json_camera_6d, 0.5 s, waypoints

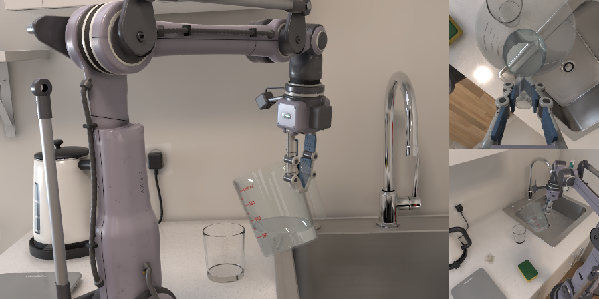R 125 56 927, -2 97 26, 76 -16 63, 14. Camera 430, -5 -98 -19
{"arm": {"position": [0.125, 0.056, 0.927], "rotation": [-0.653, -0.210, 0.728, 0.757, -0.157, 0.634], "gripper": 0.014}}

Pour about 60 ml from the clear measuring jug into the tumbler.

{"arm": {"position": [0.107, 0.063, 0.887], "rotation": [-0.658, -0.131, 0.741, 0.752, -0.160, 0.640], "gripper": 0.000}}
